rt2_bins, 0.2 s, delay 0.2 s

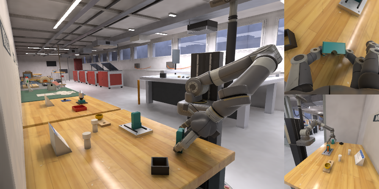R 513 121 31, 12 -65 -75, -97 -24 5, 46, tips 0 -36 175, 30 110 168, 0 33 177, -30 107 171. Base. Camera 1099 422 350, -75 -64 -17, -65 76 -2

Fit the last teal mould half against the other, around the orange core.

0 128 128 153 128 128 128 203 128 128 128 128 125 129 128 130 128 128 128 128 128 128 128
